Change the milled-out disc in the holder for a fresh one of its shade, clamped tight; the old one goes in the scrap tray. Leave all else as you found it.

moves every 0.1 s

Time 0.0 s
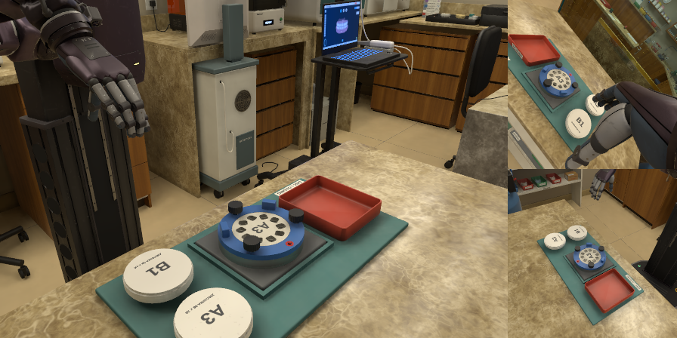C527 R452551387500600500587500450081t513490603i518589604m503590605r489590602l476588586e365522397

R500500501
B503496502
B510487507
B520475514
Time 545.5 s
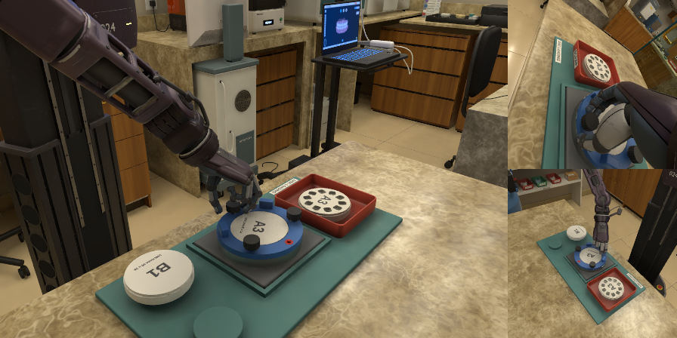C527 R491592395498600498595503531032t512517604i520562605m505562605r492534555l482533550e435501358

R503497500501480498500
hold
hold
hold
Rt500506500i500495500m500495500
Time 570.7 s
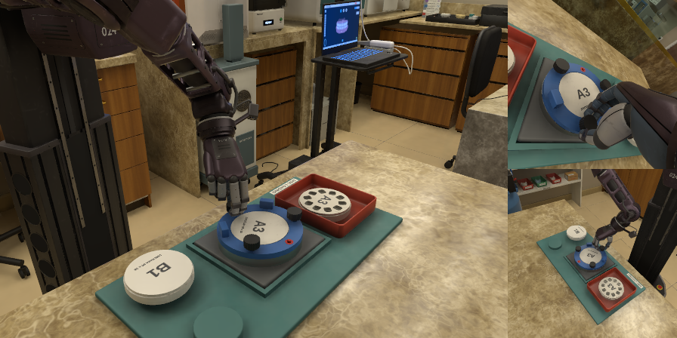C527 R492592395499600501531501405017t512523604i519553605m505553605r492536547l482535542e459504373

R501500500500501500500t506526490i498488496
Rt506527489
R502500500500501500500
R502500500500511500500e508495508
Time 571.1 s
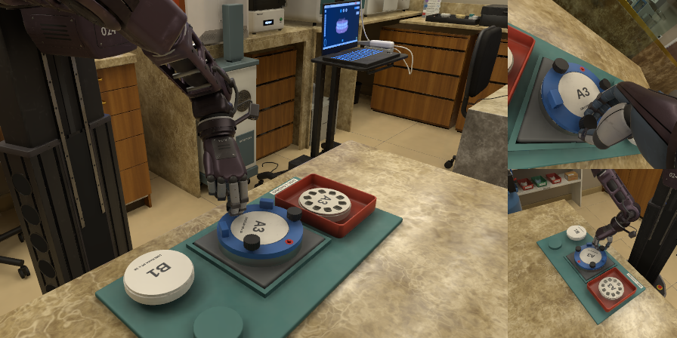C527 R492592395499600501529502404017t513524604i519553605m505553605r492536547l482535542e459504373

R502500499500524500500e516492515
R502500499500532500500e517493519
R502500499500533500500t505525490i499488496m500493498
R502500499500523500500
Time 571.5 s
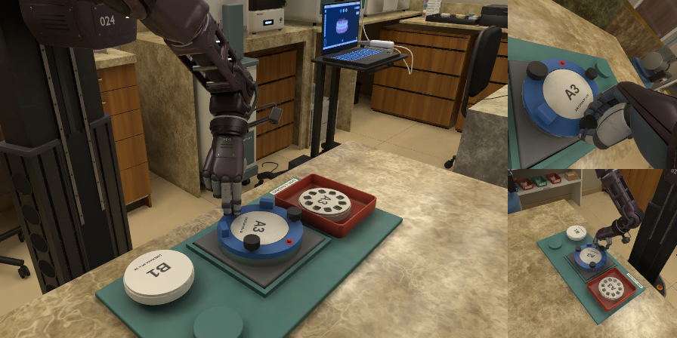C527 R492592395499600502487502401017t512524604i520553605m505553605r492536547l482535542e465502380

R501500499499510500500
Rt505523491i498489496m500493497
Rt505522492i498490496m500494498
hold
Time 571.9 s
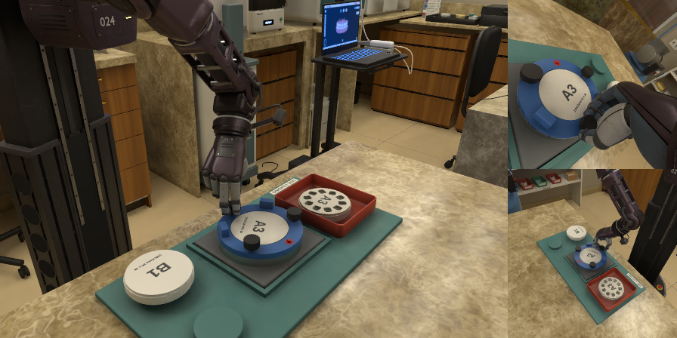C527 R492592395499600502482501402017t512523604i520552605m505553605r492536547l482535542e466502381

R502500500500492499500t503514496i499494498m500497499e503491503
R502500500500471499500t501503500i500499500m500499500e501483501
R502500500500453500500t500498500i500502500m500502500
R501500501500445500500t500497500i500504500m500504500e479497476
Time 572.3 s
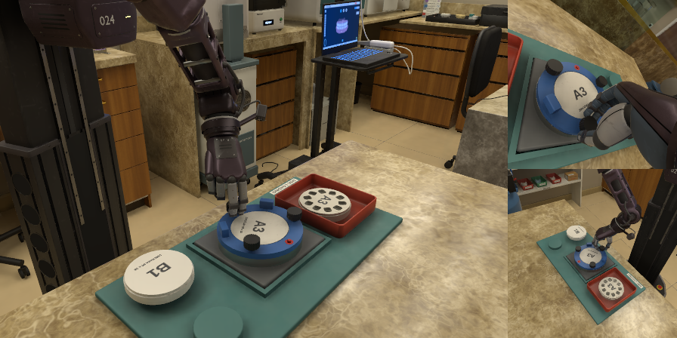C527 R493592395499600502529502404021t513521605i520554605m505555605r492536547l482535542e466497380

R500501502500445500500t500494499i500509500m500508500r500499501l500499501e464511462
R498500501500445500500t500494499m500508500l501498502
R498499502500444500500m500505500r500499505l500499503
R498499503500444500500t500499500r500499504l500499503
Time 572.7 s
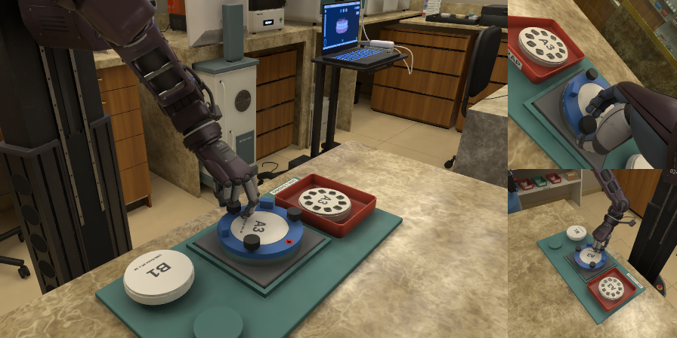C527 R492592395498600500589502454035t513515604i520562605m505563605r492534550l482534545e453498368

R499499503500452499500l500499505
R499499500500473499500r500500504
Rr500500504
hold
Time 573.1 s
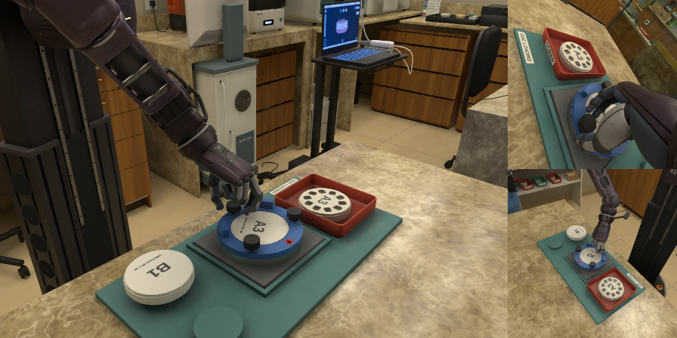C527 R492592395498600500599501486034t513515604i520562605m505563605r492534554l482533549e444497362

Rl500500501
hold
hold
R499500501t500509500i500491500m500490500e495504497
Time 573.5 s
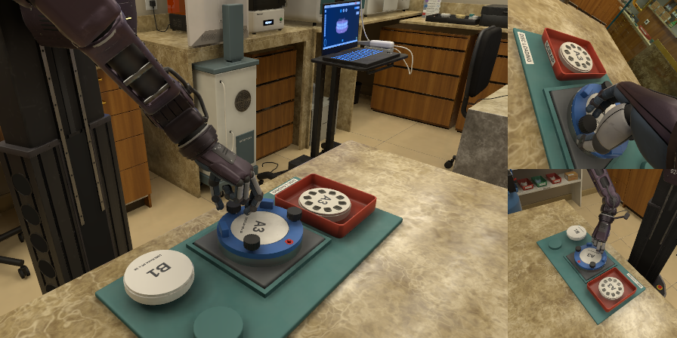C527 R492592395498600500599502486034t513516604i520562605m505562605r492534555l482533550e444497362

R499500502t500506499i500498500m500497499l501500500e493507496
R499499502t502524493i499489497m500489496r500500498l501501499
Rt500501500i500495500m500495500r500500501l501500500
Rt500496501i500500501m500497501r500500501
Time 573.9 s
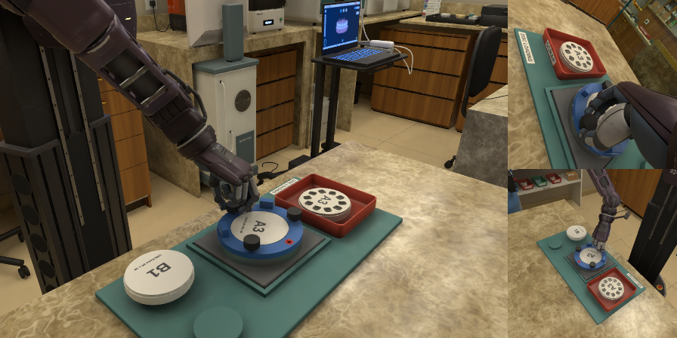C527 R492592395498600500599501486020t512523604i520555605m505555605r492534555l482533549e442499361

R501499501500502500500t502515496i499494499m500494498r499500500
R500500501500512500500t505537482i497484494m499486492r500500497l500500498
R500500502500523500500t508548468i497476488m499478486e492524496
R501499501500528500500t508545469e489536497
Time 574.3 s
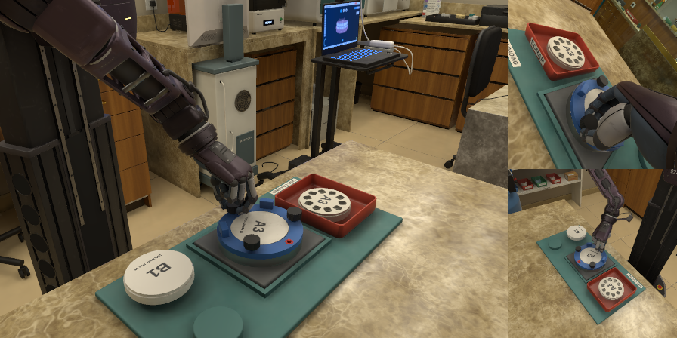C527 R492592396498600501593502465016t512525603i518554605m504553604r492534553l482533548e442503361

R501499500500528500500t509546467i497474487m500476486r500500498l501500498
R501499500499518500500t508546468m500477487r500500498e502515503
R501499501499507500500t506544470i498474488m500478488r500500498l501500498
Rt505541475i496479491m500480490r500500498l500500498
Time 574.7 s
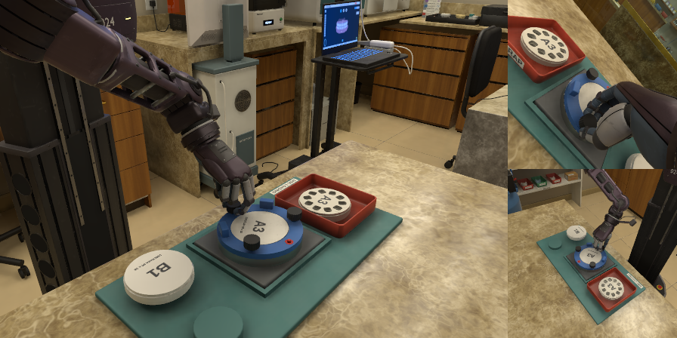C527 R492592396498600500584502445016t513525604i520553605m504553604r492534551l483533546e441511361

Rt504536481i496483493m500484493r500500498
Rt503531485i498485494m500487494r500500498l500500498
R501500500500512500500t502526490i499487496m501489496r500501498l500501499
R501500500500532500500t501523491i499488496m500490496l500501499e520506512
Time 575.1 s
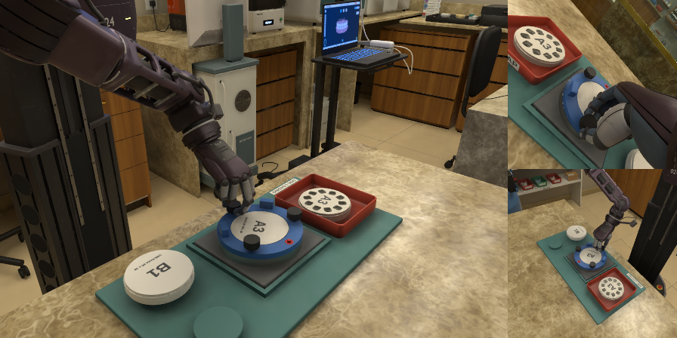C527 R492592396498600501577502436017t512524604i520554605m505553605r492534548l482533544e442511362

R501500500500536500500t502523492i499489497e530495517
R501500500500520500500t502522492i499491497m500490496r499501499l500501499
R500500500499506500500t504524491i498490496
Rt506526490i498491497m500489495
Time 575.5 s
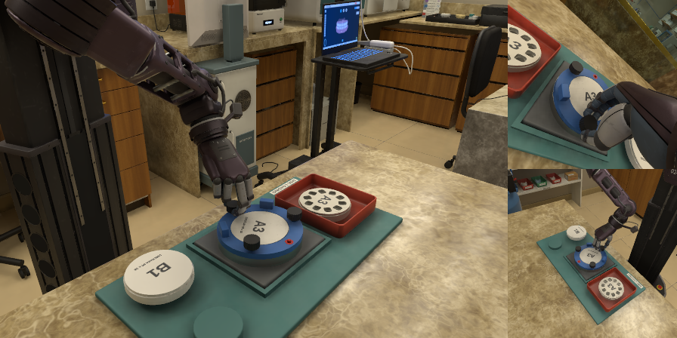C527 R492592396499600501557501418017t510524604i520553605m505554605r491535547l482534543e449510366

R500500500500500500500t506527489i498490496m499488495r500501499l500501500
Rt507530487i498488496m499487494
hold
R500500500500503500500t507531486i497488495m500486493e506495504
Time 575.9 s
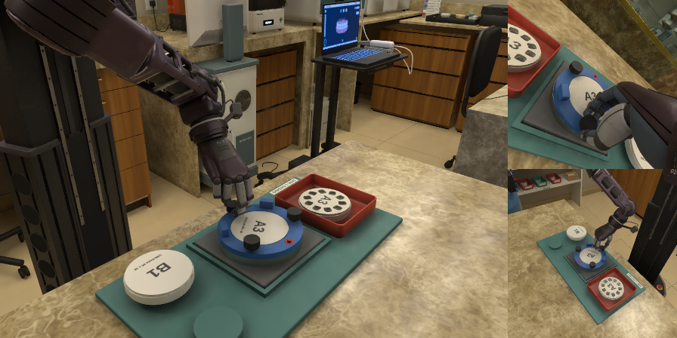C527 R492592396499600501557502418017t510524604i521553605m505553605r491536547l482535543e449510366

R500500500500521500500e528480519
R501500500500537500500e540475531
R501499500499530500500t507531486i498486495e527484523
R500499500499513500500t509533485
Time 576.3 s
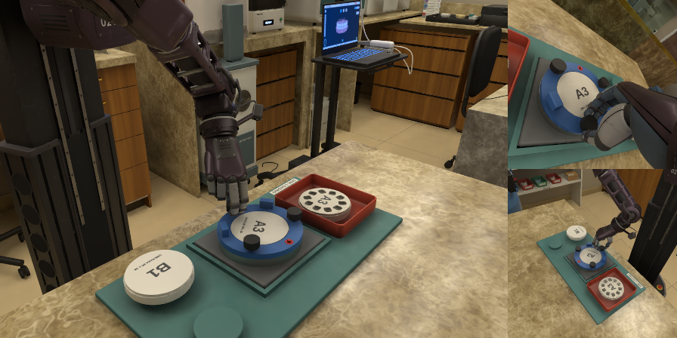C527 R492592395499600501523501403017t508524604i520552604m505554604r491536547l482535543e461503375

R500499500500503500500m499484493
R500499500t511532485m499485493
Rt511530486i497488495m499486494
R501500500500511500500t511529488i497489496m500488495e507496507
